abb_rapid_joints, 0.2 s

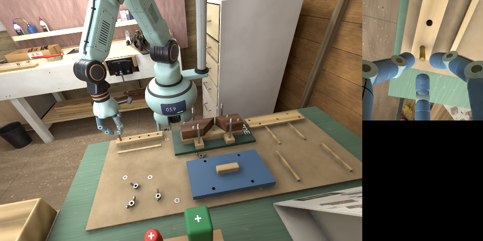R joints 35 20 115 7 39 -24, 346 -251 92, 0 0 -100, 96 -28 0, 21, tips 0 -19 147, 16 9 147, -16 9 146. Torso joints 285. Base. Camera 918 -15 522, -79 4 -61, 14 98 -11
MoveAbsJ [35.1,20.4,114.9,6.6,38.8,-23.9], vmax, fine, tool0;
g_MoveTo 21.4;
Set_thumb [0.0,-19.2,146.8];
Set_index [16.0,9.0,146.6];
Set_middle [-16.0,9.3,146.2];
Set_torso [284.7];
Set_base [0.0,0.0,0.0];

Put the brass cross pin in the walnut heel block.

MoveAbsJ [34.9,22.1,115.4,6.8,36.7,-24.1], vmax, fine, tool0;
g_MoveTo 21.9;
Set_thumb [0.0,-18.9,146.9];
Set_index [16.3,9.1,146.8];
Set_middle [-16.2,9.6,146.3];
Set_base [0.0,0.2,0.0];
